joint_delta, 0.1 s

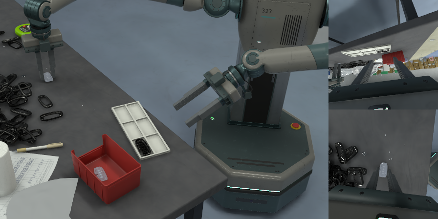R joints 22 99 -22 71 98 -92 -52, 382 -823 19, 0 0 -100, -51 86 0, 28. L joints 104 0 -103 94 -132 33 -114, 628 -318 97, 43 -75 -50, 87 50 0, 75. Torso joints 440. Camera 1762 -278 1010, -78 -7 -62, -11 99 3

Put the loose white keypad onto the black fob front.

R434492643501471429521497 L500500500501499500500500
